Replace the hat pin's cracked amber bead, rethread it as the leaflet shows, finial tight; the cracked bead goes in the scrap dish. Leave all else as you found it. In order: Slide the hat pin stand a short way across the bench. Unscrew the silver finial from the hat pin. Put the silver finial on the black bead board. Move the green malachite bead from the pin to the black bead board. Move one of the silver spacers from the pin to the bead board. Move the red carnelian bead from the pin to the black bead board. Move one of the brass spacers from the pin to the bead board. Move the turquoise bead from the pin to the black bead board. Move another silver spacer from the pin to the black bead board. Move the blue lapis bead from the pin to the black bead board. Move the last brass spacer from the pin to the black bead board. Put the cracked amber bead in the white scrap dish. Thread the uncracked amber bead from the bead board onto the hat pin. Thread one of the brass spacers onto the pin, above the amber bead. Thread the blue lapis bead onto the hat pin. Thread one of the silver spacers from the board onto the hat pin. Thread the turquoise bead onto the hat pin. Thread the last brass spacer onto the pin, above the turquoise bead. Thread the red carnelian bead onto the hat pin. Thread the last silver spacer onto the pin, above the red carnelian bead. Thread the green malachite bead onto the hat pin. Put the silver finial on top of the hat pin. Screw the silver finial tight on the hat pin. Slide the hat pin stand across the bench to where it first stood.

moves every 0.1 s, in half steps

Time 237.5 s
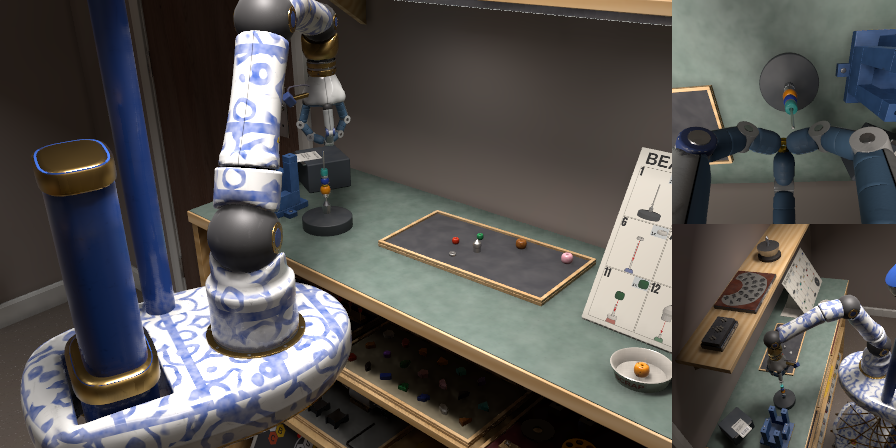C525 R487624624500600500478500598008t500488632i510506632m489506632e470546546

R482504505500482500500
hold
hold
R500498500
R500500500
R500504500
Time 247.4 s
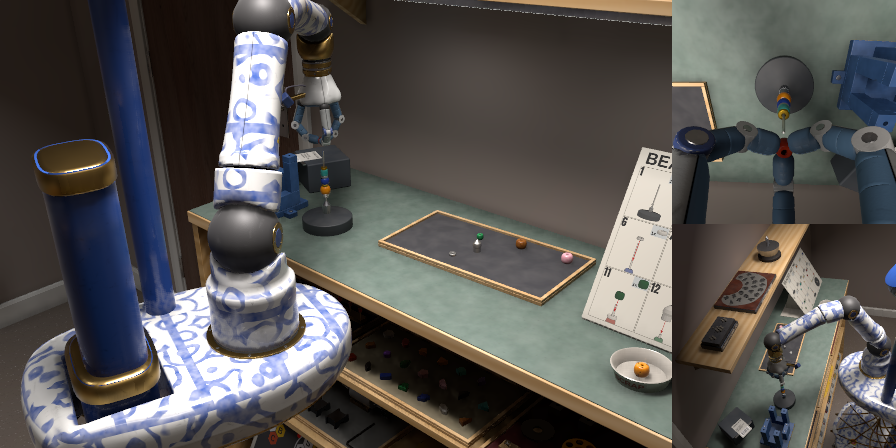C525 R485624625500600500473500596008t500488631i511506632m490505631e470547546

hold
hold
R502504498
R502508498
R500508500
R500508500
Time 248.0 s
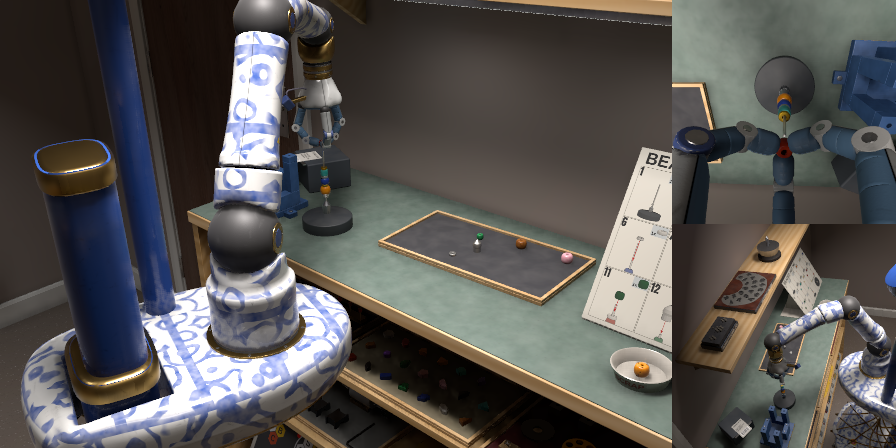C525 R486625625500600500473500596008t500488631i511506632m490505631e470547546

R500510498
R500510498
R500508500
R500508500
R500508500t500505497i490495492
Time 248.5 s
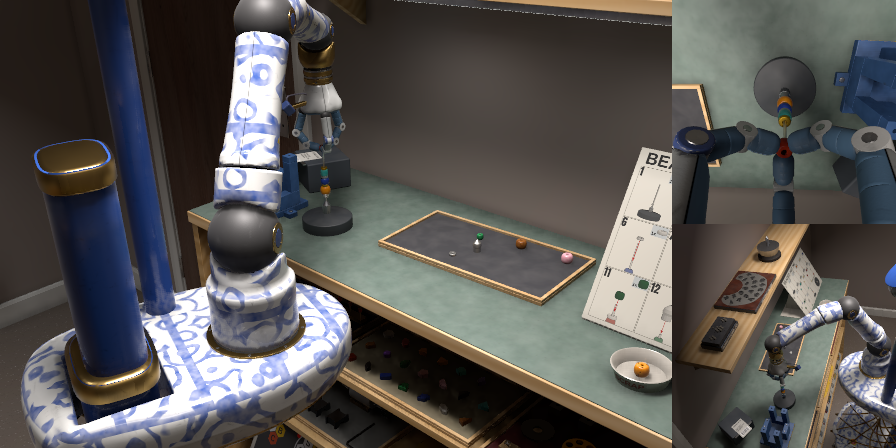C525 R486628624500600500473500596008t500488631i511506632m490505631e470547547

R500508500
hold
hold
hold
R500516498
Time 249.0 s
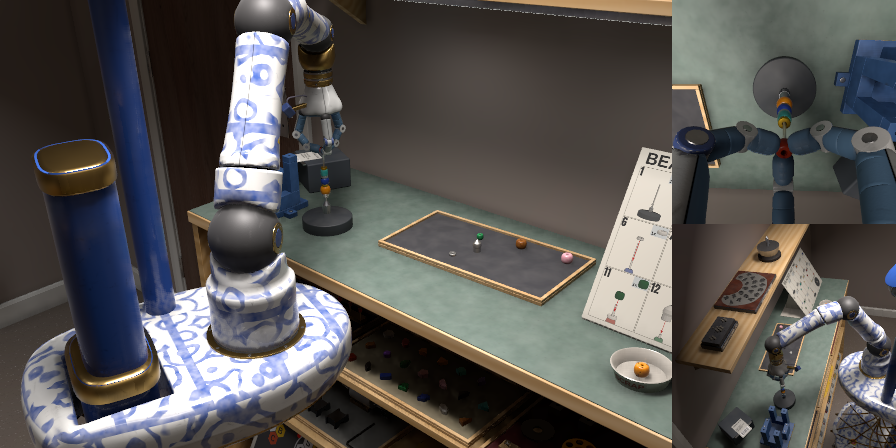C525 R486629625500600500473500596008t500488631i511506631m490505631e470547547

R500530498
R500534500
R500530498
R500518498
hold
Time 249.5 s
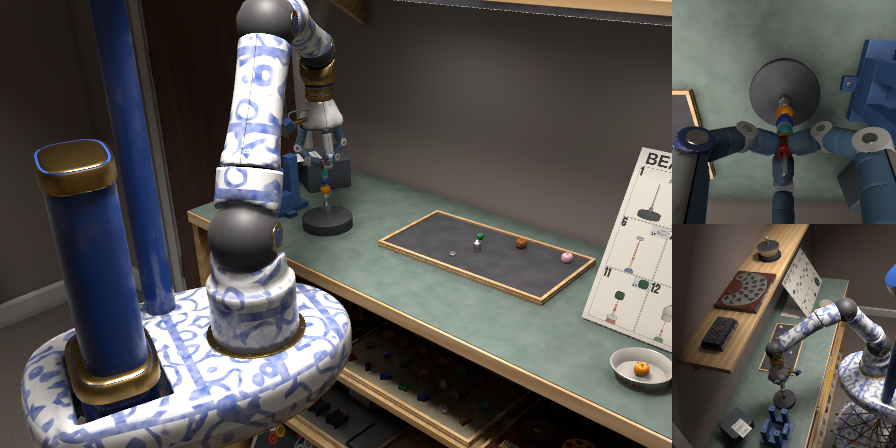C525 R486636625500600499473500596008t500488631i510507631m489505631e471548549

hold
hold
R500500500t500503499i495497497m505498498
R500502500t500501500i499500500m501500500
Rt500499500i501500500m499500500
Rt500498499i501501499m499501499
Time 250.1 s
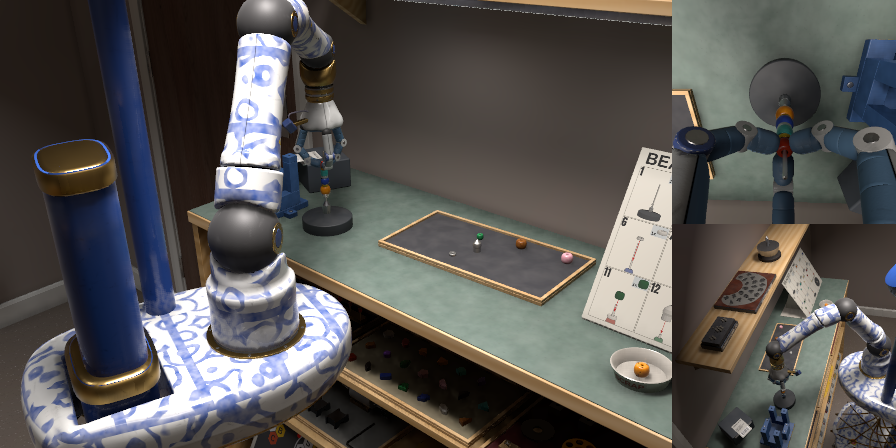C525 R486637625500600500473500596011t500487632i512507632m488506632e471548549

Rt500498499i501501499m498501499
R500494500t500497499i502501499m498501499
R500480498t500495500i504502500m495503500
R500466500t500496501i504502501m496503501
R500456500
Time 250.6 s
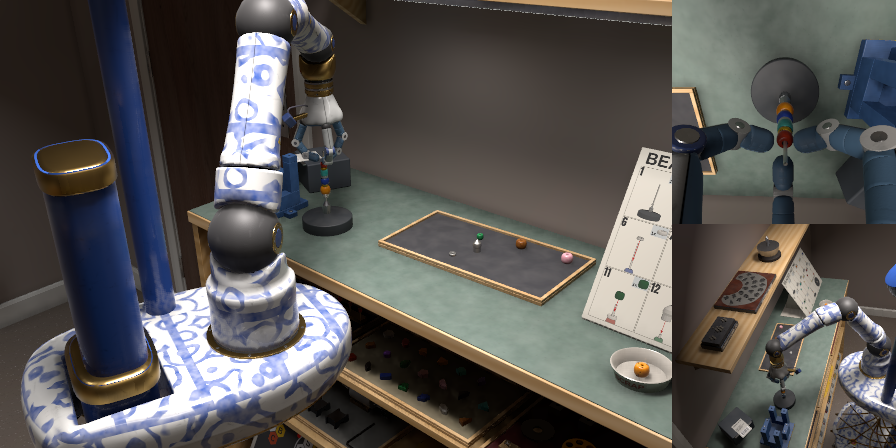C525 R486633624500600500473500596020t500481631i515509631m484508632e470548548

R504454496t500499501
R523466484t500499501i501500501
R547484465
R566504453
R574518445
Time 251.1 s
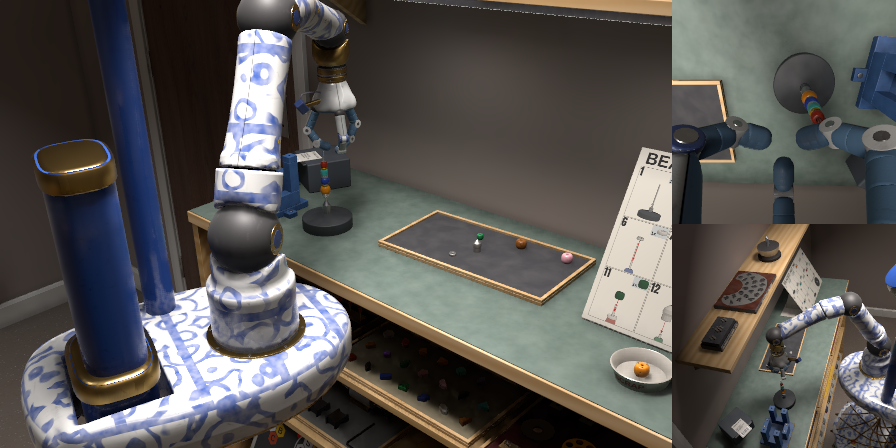C525 R495626618500600500473500596023t500480632i517510633m483509632e472545542

R576530443
R576536443
R574538445
R572538445
R574538445
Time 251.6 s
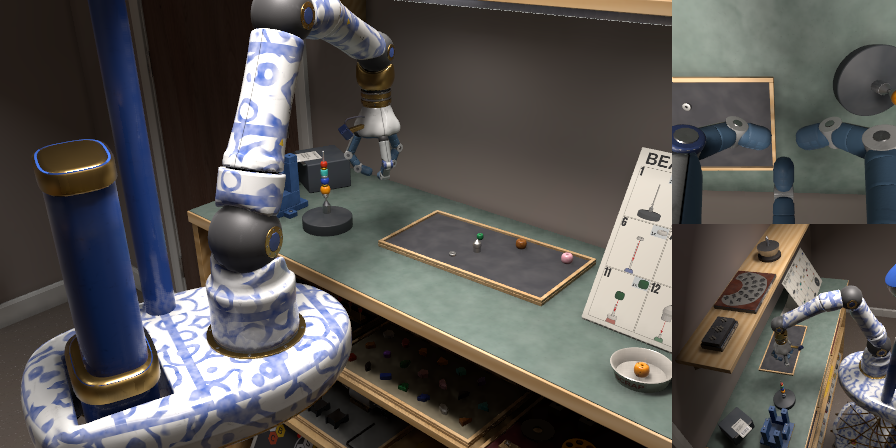C525 R516636602500600500473500596024t500480633i517510633m483509632e479543537

R576538445
R576538445
R574538443
R574538445e530512502
R572542447e534516506
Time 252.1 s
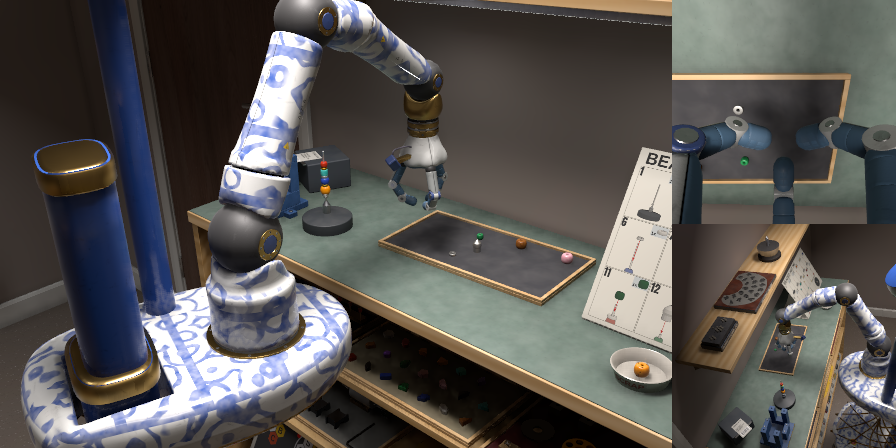C525 R537647587500600500473500596024t500480633i517510633m483509632e487546536

R561550454
R553560462
R532554476
R511540491
R502522496
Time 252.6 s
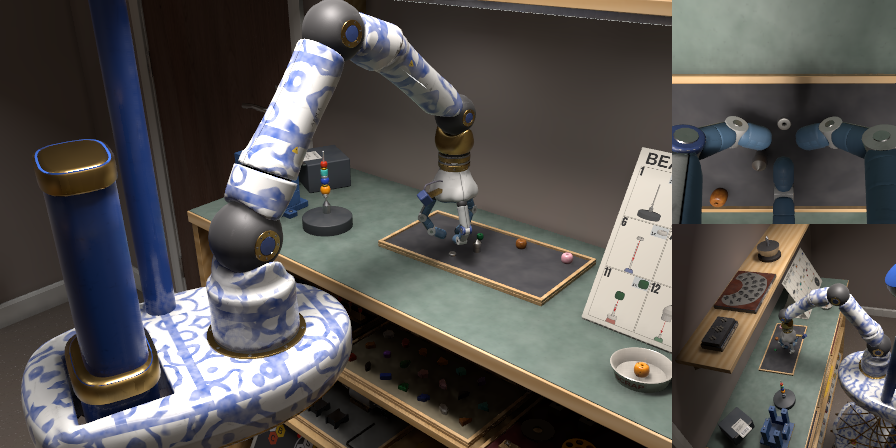C525 R549661579500600500473500596024t500480633i517510633m483509632e497551538

hold
hold
hold
R498514502
R498530502
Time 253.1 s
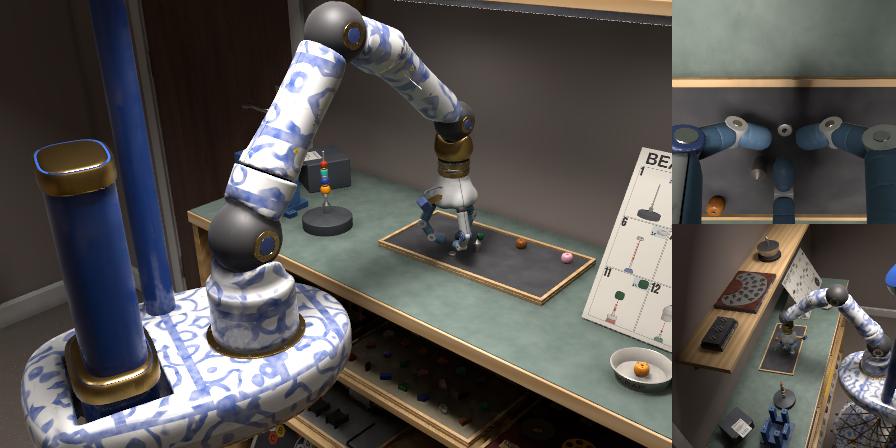C525 R549664579500600500473500596024t500480633i517510633m483509632e497552539

R500536502
R500530502
R498518500
hold
hold
Rt500503500i498499500m502499500
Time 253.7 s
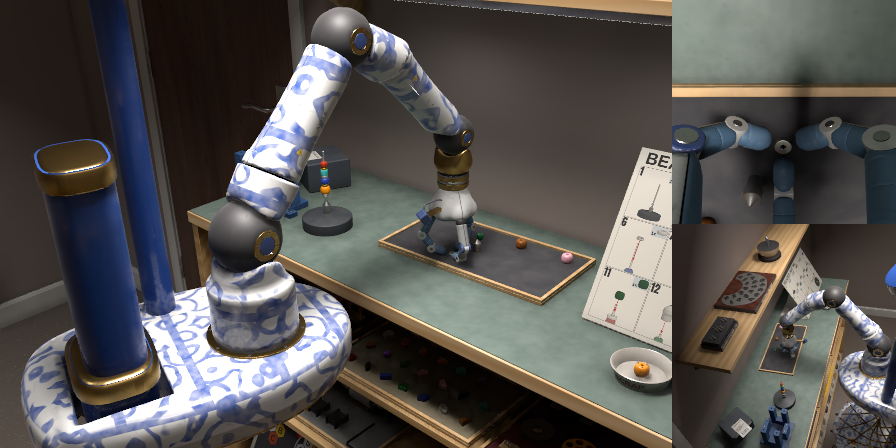C525 R549670579500600500473500596023t500480633i517510632m483509632e500554541

Rt500505500i496498500m504498500
Rt500505500
Rt500504500i496497500m504498500
Rt500504500i496497500m504498500
Rt500504500i496497500m504498500
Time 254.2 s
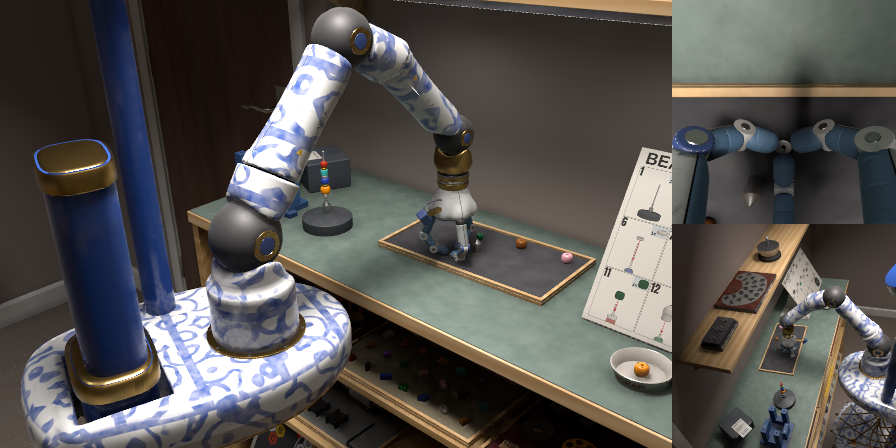C525 R549670579500600500473500596012t500486633i512507633m488507632e500554541

Rt500502500i496498500m504498500
Rt500500499i499500499m501499499
Rt500502498i496498497m504498497
Rt500503497i495498496m504497496
Rt500503498
hold
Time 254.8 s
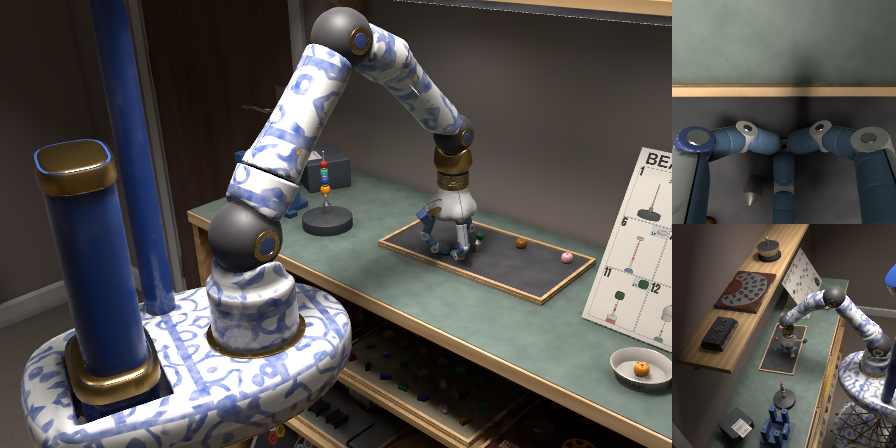C525 R549670579500600500473500596009t500488632i511506632m489506632e500554541

Ri495497496m505497496
Rt500504498i494497496m506497496
hold
R500496500
R500480500
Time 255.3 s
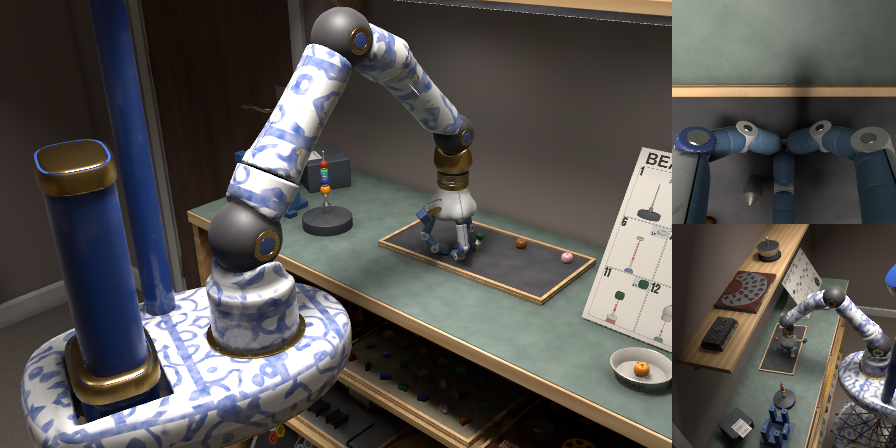C525 R549669579500600500473500596009t500488632i511506632m489506632e499554541

R500460502
R492436505
R481420515
R460424529
R441438544
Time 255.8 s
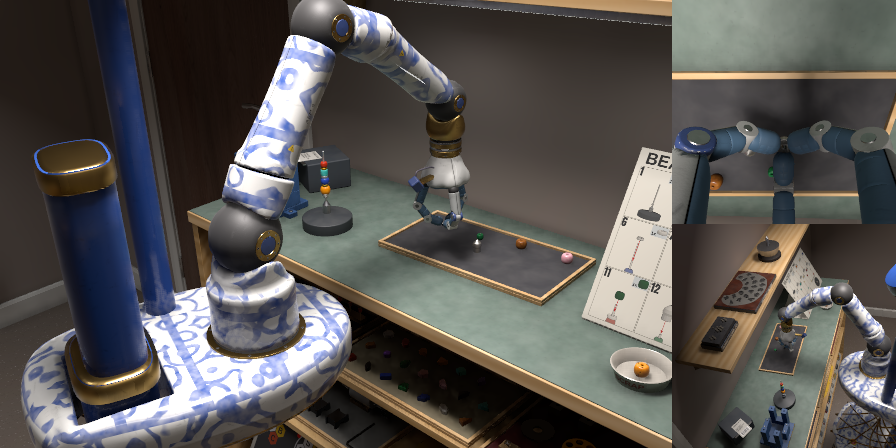C525 R544652583500600500473500596009t500488632i511506632m489506632e491548536

R432448549
R430452553
R428454555
R428458553
R426456553
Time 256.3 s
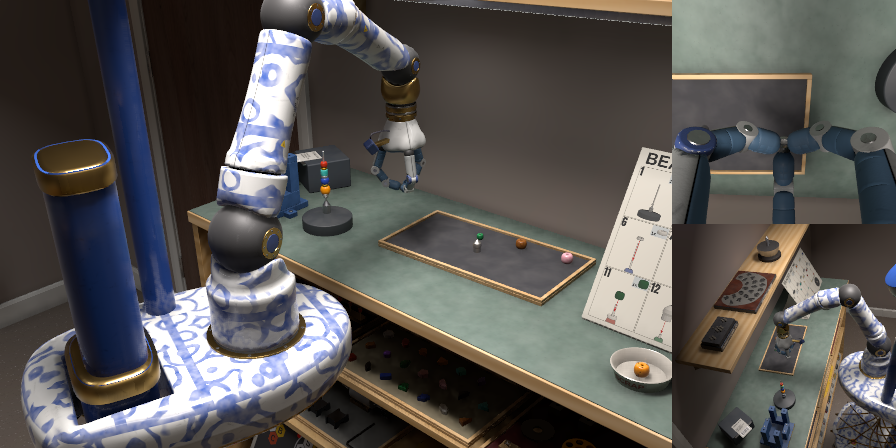C525 R524639597501600500473500596009t500488632i511506632m489506632e481544536

R428456553
R428456553
R428458553
R426458553
R426462555
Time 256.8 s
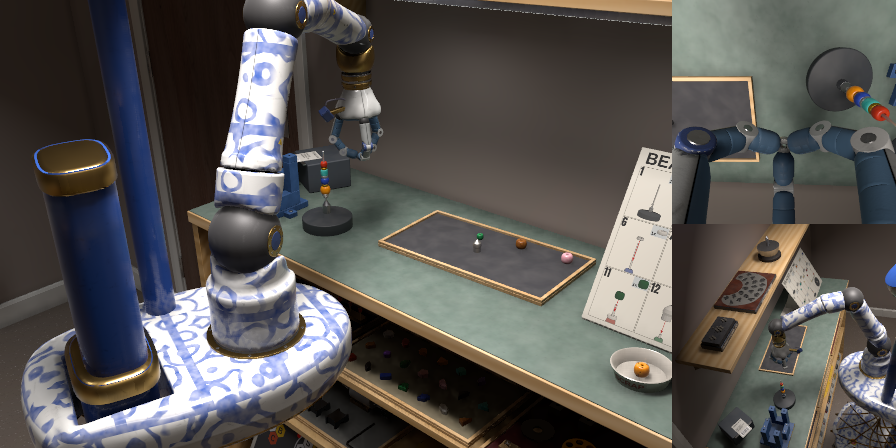C525 R503626612500600500473500596009t500488632i511506632m489506632e474543538

R426478555e478510528
R426490553e478512532
R443498542
R464504527t500503498i495496496m506498496
R483504513i496497497m505498497
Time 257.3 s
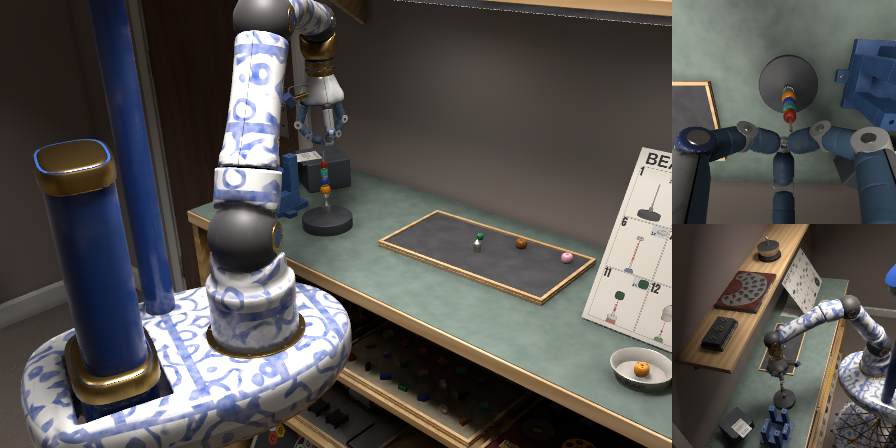C525 R487623624500600499473501596009t500488632i511506632m489506632e470546546

Rt500502498
hold
Ri496497497
hold
R500504498
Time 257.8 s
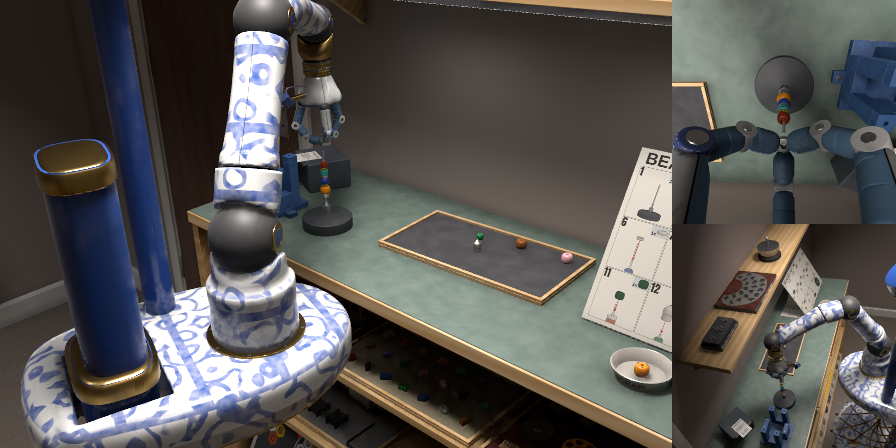C525 R486624625500600500473500596009t500487632i511505632m489506632e470546546

R500508498
R502510500
R500510500
R500510498
R500510498
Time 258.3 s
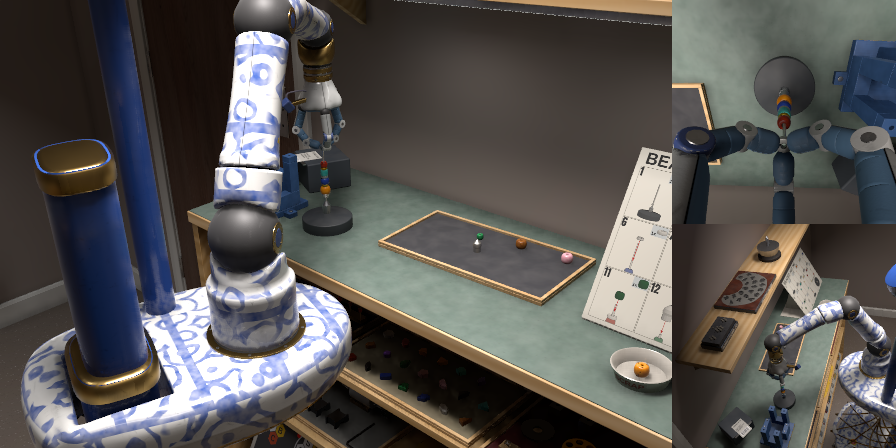C525 R486627624500600500473500596009t500487632i511505632m489506632e470547547

R500510500
R500510500
R500506500
hold
hold
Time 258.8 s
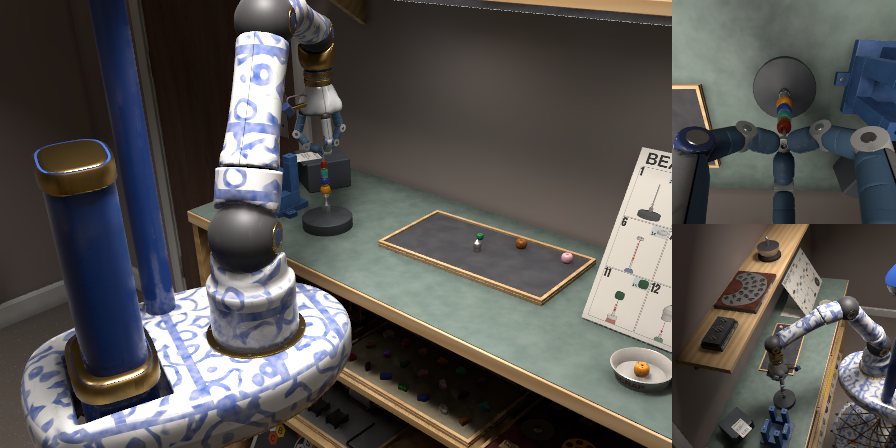C525 R486629625500600500473500596009t500487632i511505632m489506632e470547547

R500508498
R500518498
R500522500
R500518500t500503499i495497496
R500510498i495497497
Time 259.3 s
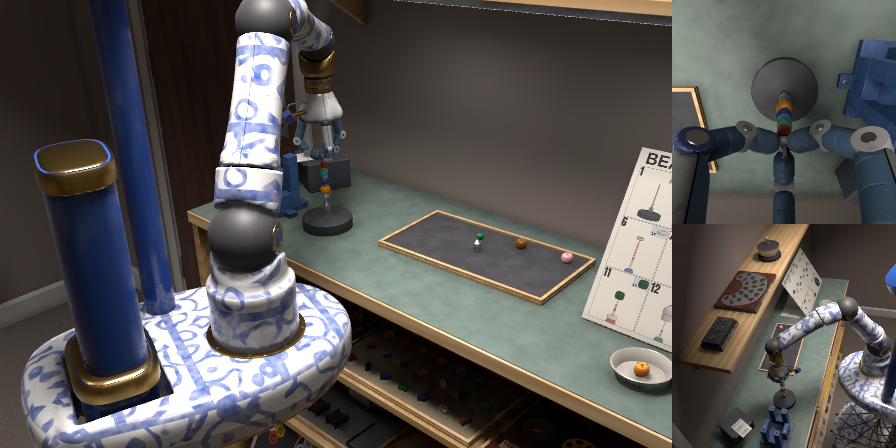C525 R486633625500600500473500596009t500487632i511505632m489506632e470548548

Rm504498498
Rt500502499
hold
Ri497498497m503498498
R500500500t500501499i499499499m501499499
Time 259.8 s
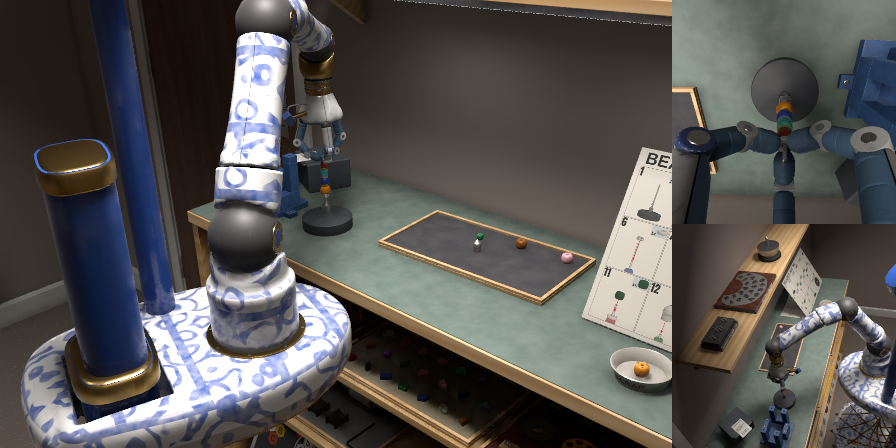C525 R486633624500600500473500596009t500488632i511506633m489506632e470548548

R500502500t500499500i501500500m499500500
Rt500498500i501501500m499501500
Rt500497500i502501500m498502500
R500498500t500495500i505503500m495503500
R500496500t500494500i505503500m495503500
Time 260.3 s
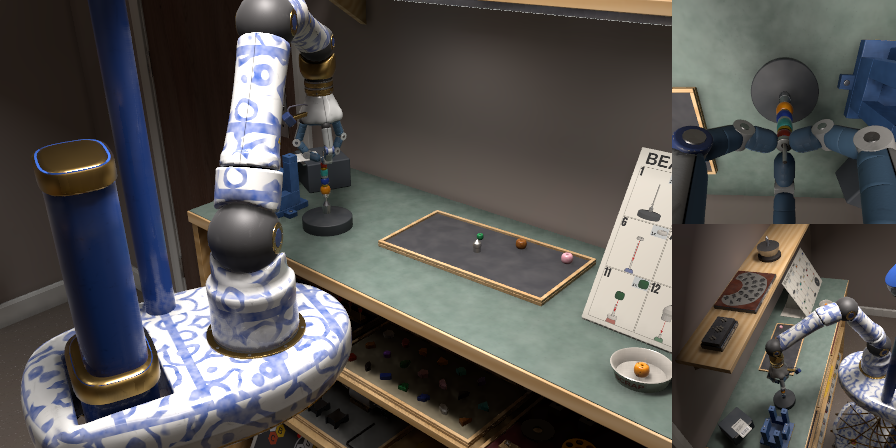C525 R486633625500600500473500596015t500484632i513507632m487508632e470548548

R500486500i504503500m496502500
R500476500
R500470500
R502470498
R521474491
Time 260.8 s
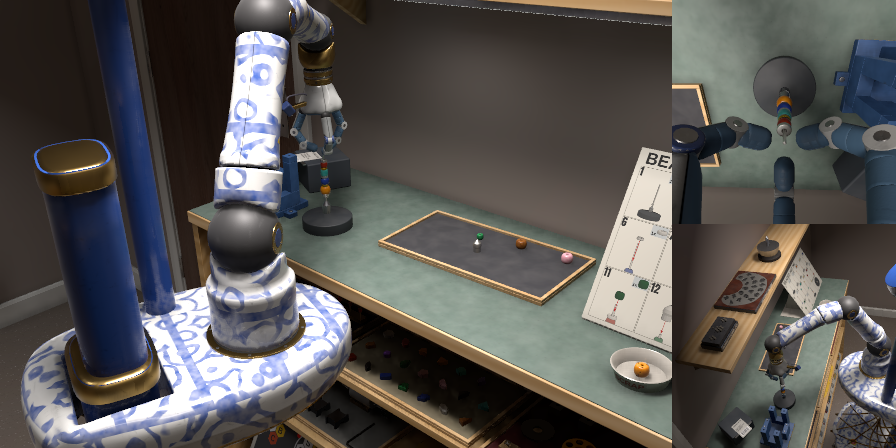C525 R486627624500600500473500596023t500480632i517510632m483510632e470547547

R543482485
R566498477
R582514470500502500500
R589526466
R587532466
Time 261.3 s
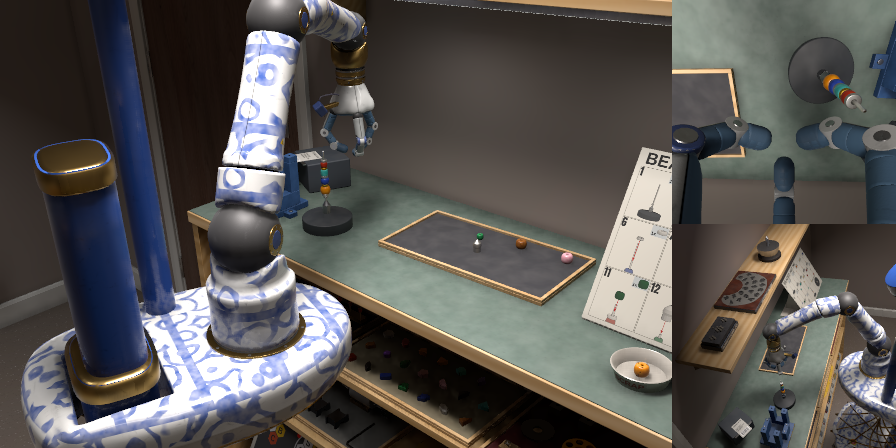C525 R504628618500600500474500596024t500480632i517510632m483510632e476546544

R585532468
R585534468
R585536466
R587534466
R587534468
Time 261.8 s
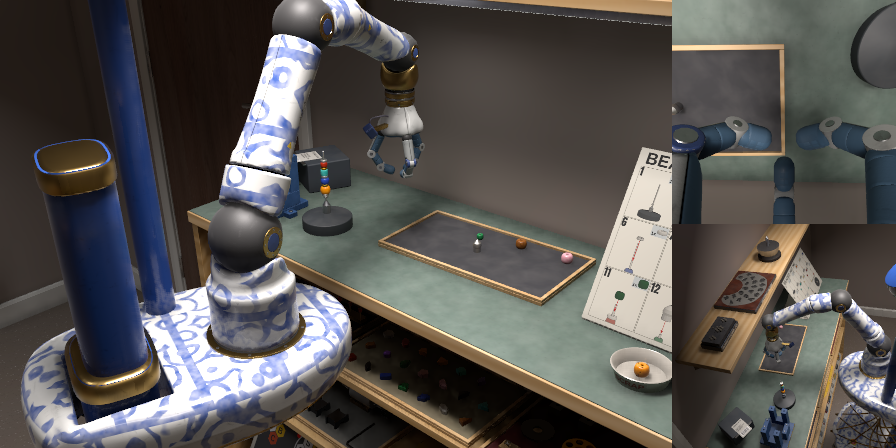C525 R528638609499600500474500596024t500480632i517510632m483510632e486550544

R585534468
R583534468
R585534468
R587536468e543530509
R582538470
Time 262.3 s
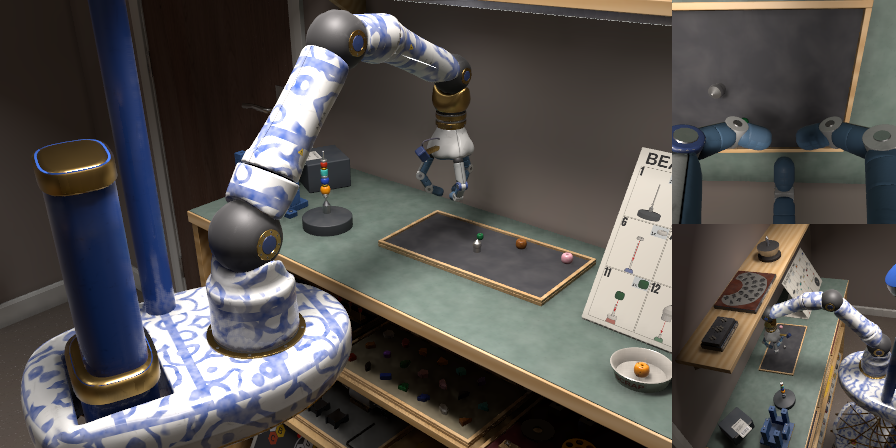C525 R552648600499600500474500596024t500480632i517510632m483510632e499557546

R570548473
R558556478
R535552486
R514540495
R502520498
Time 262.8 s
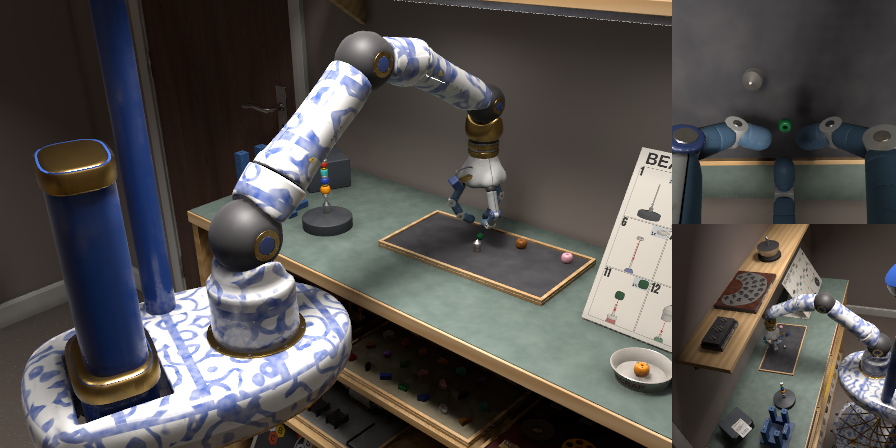C525 R565661595500600500474500596024t500480632i517510632m483510632e508565548

hold
hold
hold
R498516502t500501500
R498530502
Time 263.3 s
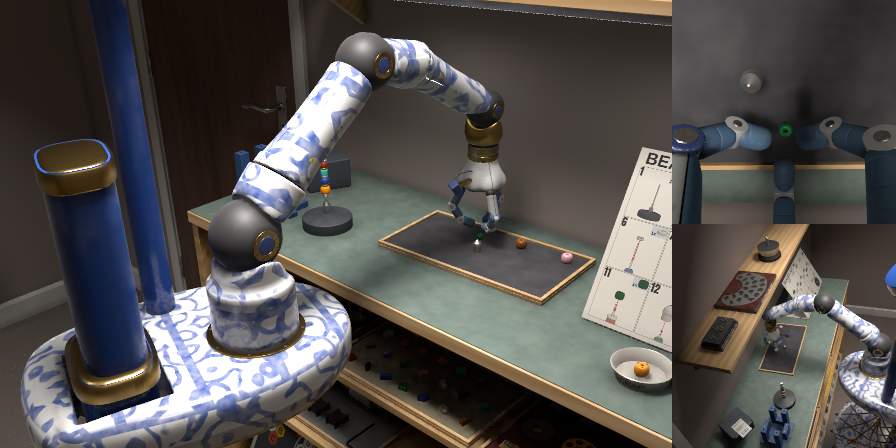C525 R565663595500600500474500596024t500480632i517510632m483510632e509566548

R500534502
R500530500
R500518500
hold
hold
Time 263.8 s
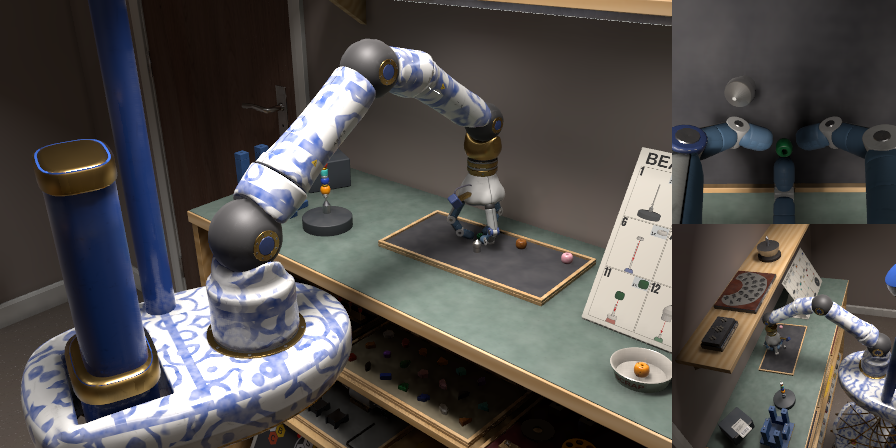C525 R565670595500600500474500596023t500481632i517510632m483510632e510569549

hold
Rt500505500i496498500m504498500
hold
Ri496498500m504497500
Rt500504500i496497500m504497500
Rt500504500i496497500m504497500
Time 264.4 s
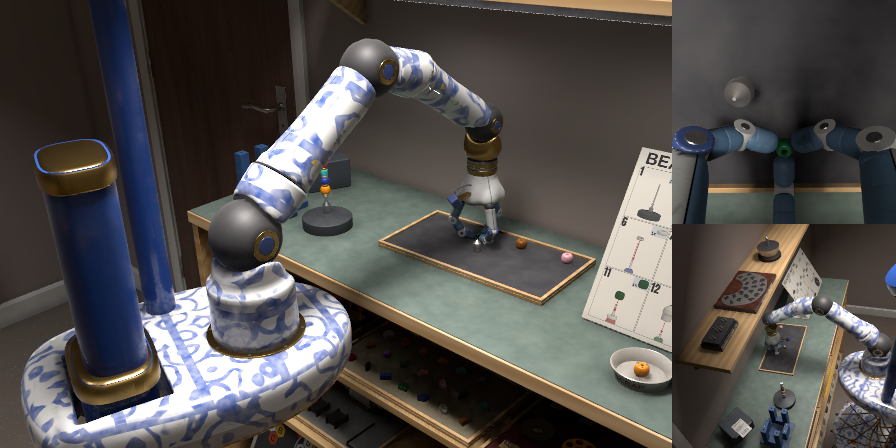C525 R565670595500600500474500596013t500486632i513507633m488507632e510569549

Rt500504500i496497500m504498500
Rt500500499i498499498m502499498
Rt500503497i494497495m506497495
Rt500506495i490495492m510495492
Rt500507495m510494492
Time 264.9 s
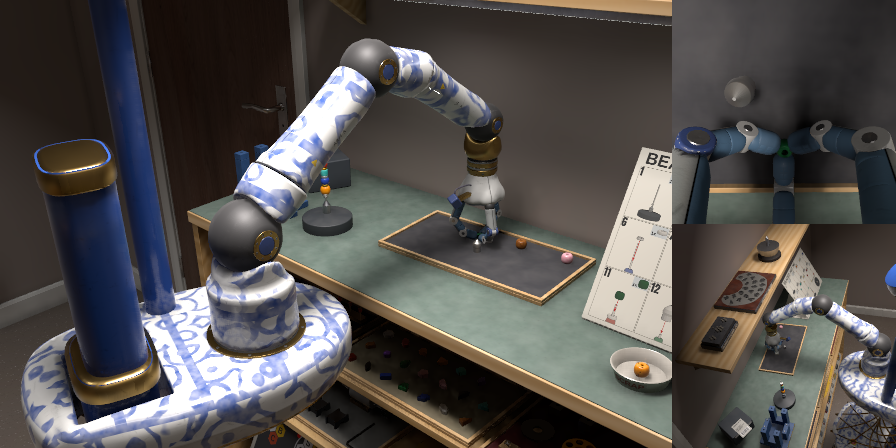C525 R565670595500600500474500596008t500488632i511506632m490506632e510569549

hold
Rm509495493
Rm509495494
hold
hold
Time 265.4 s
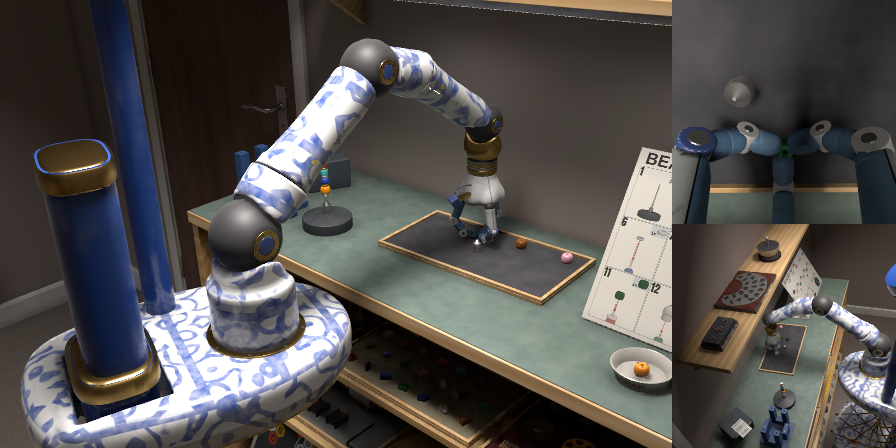C525 R565670595500600500474500596007t500489631i511506632m490505631e510569549

R500478500
R498454502
R486430505
R469416512
R444424520
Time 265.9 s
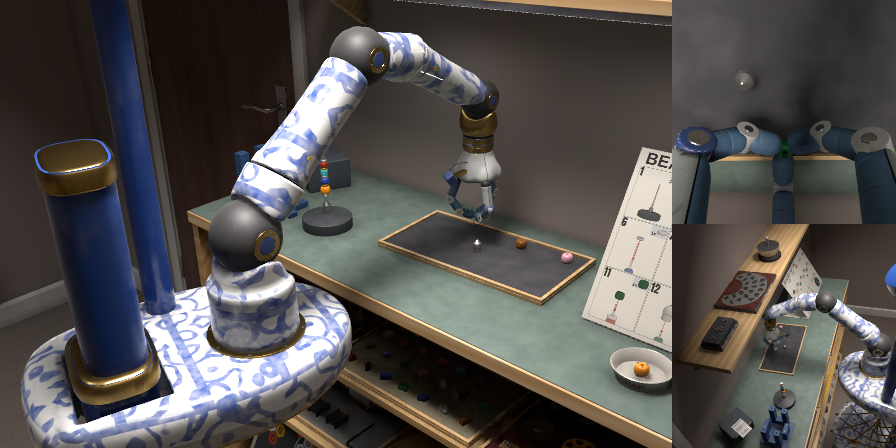C525 R562655597500600500474500596007t500489631i510506632m490505631e505562547

R422440528
R413452532
R409456534
R409456534
R409456534
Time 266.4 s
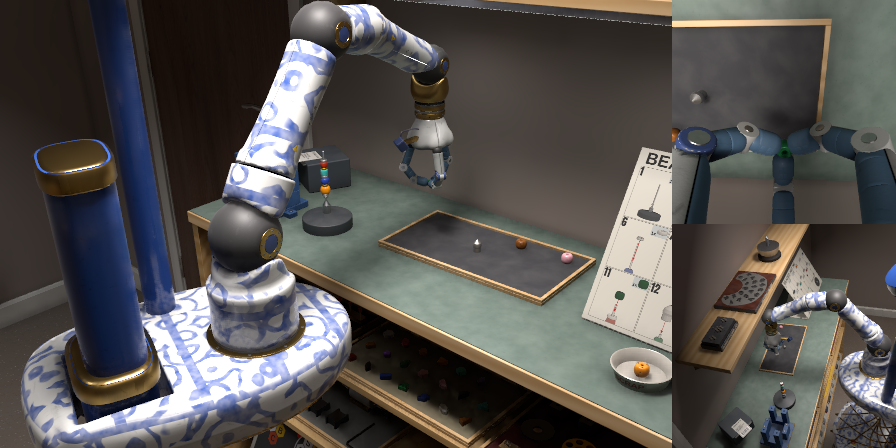C525 R538641605501600500474500597007t500489631i510506632m490505631e490551545

R409456534
R409456534
R409456534
R411458532
R411460534
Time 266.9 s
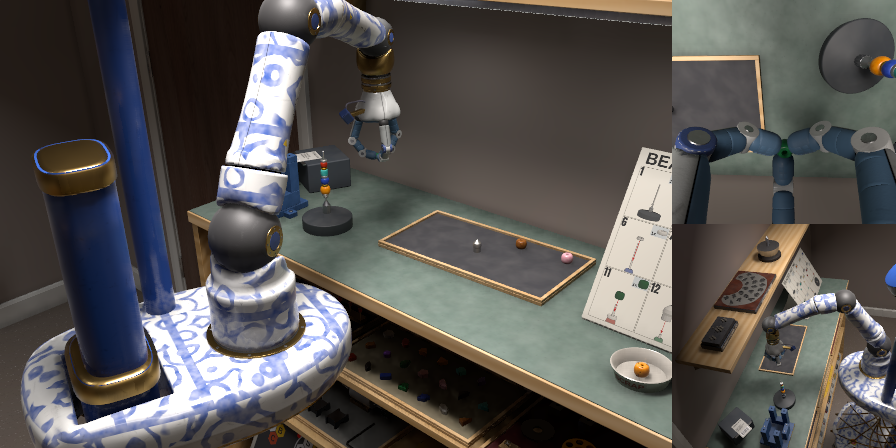C525 R513629615501600500474500597007t500489631i510506632m490505631e479546543

R407462535
R405474533
R411488532e467502514
R430498527
R453504519
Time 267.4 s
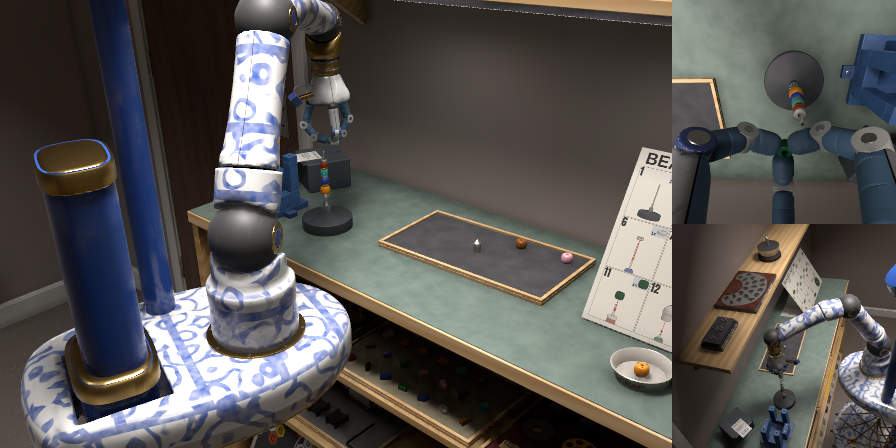C525 R488623623500600500474500597007t500489631i510506632m490505631e470546545

R477502508t500505497i491494494m510496494
hold
hold
hold
hold
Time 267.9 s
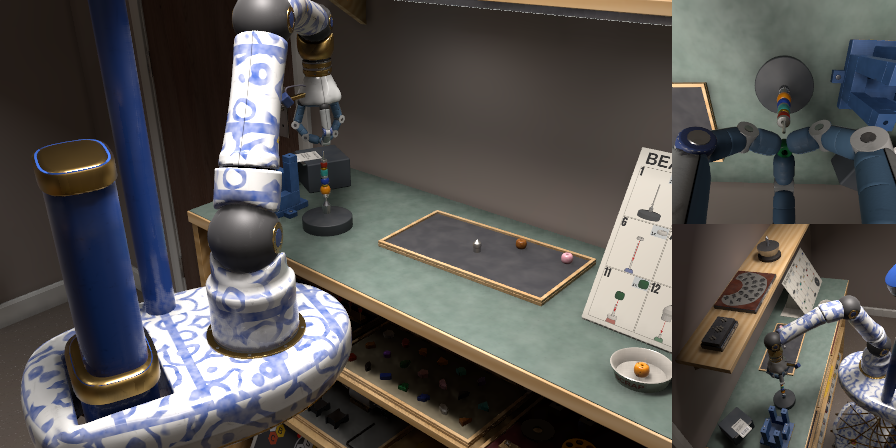C525 R485623624500600500474500596007t500489631i511505632m490506632e470546546

R500500498
R500504498500498500500
R502508498
R502510500
R500508500
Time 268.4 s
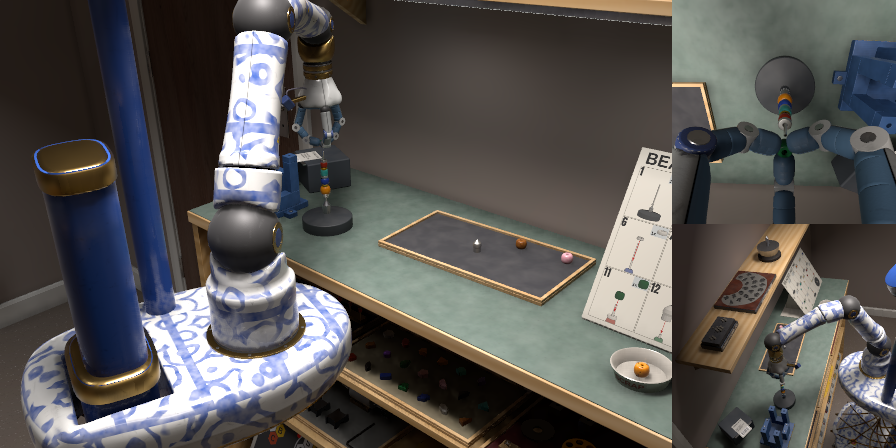C525 R486625624500600500473500596007t500489631i511505632m490506632e470546546

R498508498
R500508498
R500508500
R500510500
R500510500
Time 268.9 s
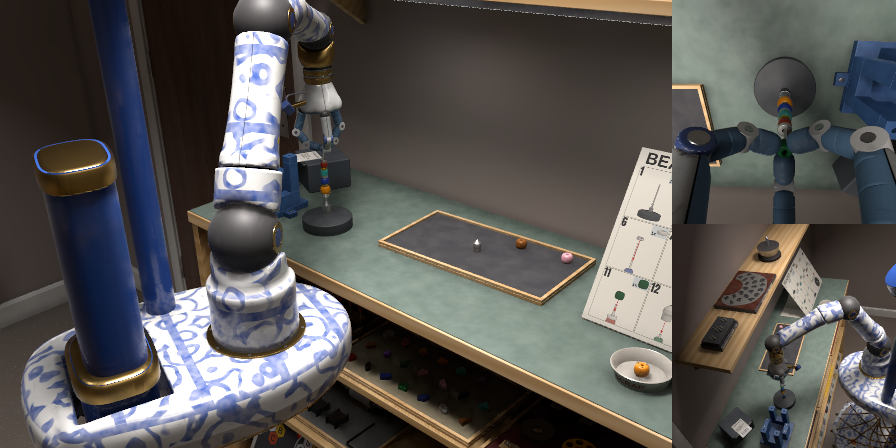C525 R486628624500600500473500596007t500489631i511505632m490506632e470547546

R500508500
Ri490496493m509494493
hold
hold
R500512498
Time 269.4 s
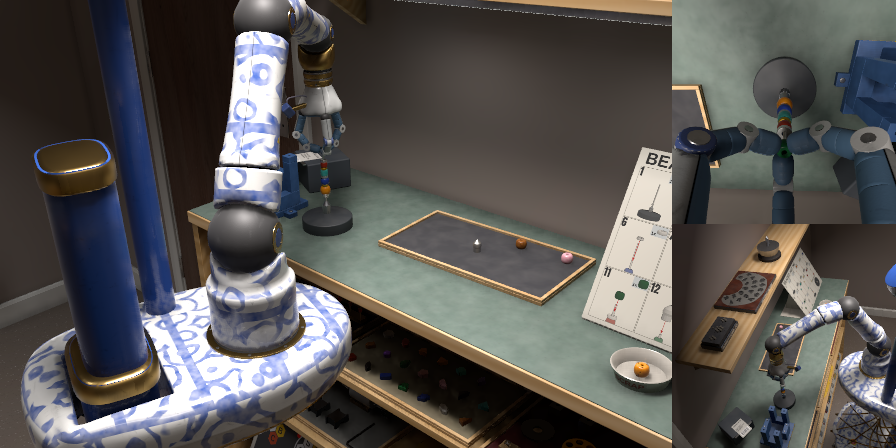C525 R486629624500600500473500596007t500489631i510506632m489505632e470547547

R500524498
R500518500
hold
hold
hold
Rt500503499i495497497m505498497
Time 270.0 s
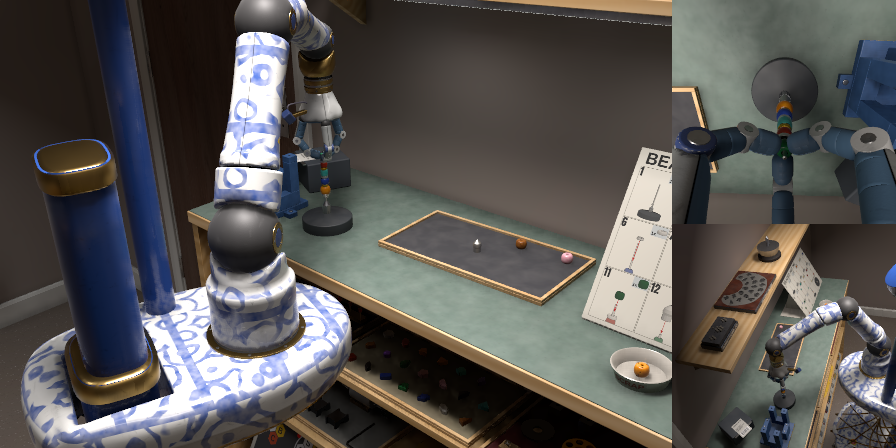C525 R486632624500600500473500596007t500489631i510506631m489505632e470547548

R500502498t500501500i499500500m501500500
Rt500499500i501500500m499500500
Rt500498499i501501499m499500499
R500498500t500497499i502501499m499501499
R500494500i502501499m498501499
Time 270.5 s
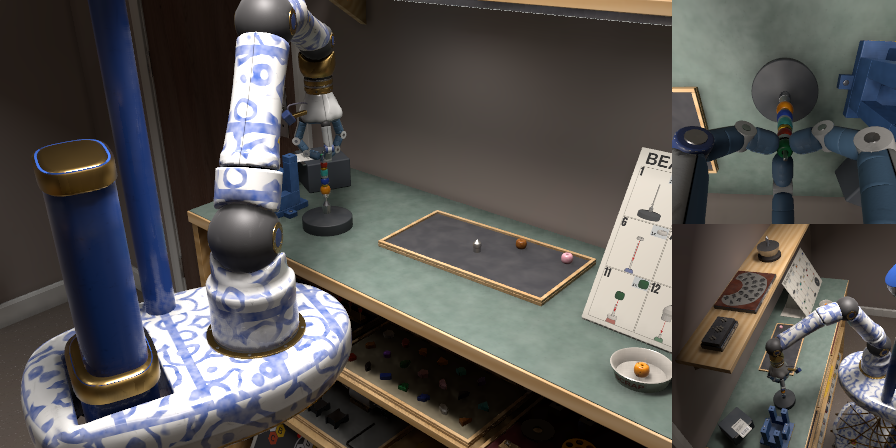C525 R486632624500600500473500596012t500486631i512507632m487506632e470547548

R500476500t500493500i506503500m493504500
R504460496t500494501i506503501m494504501
R529464484500490500500t500495501m496503501
R554482470500482500500
R575504459500478500500
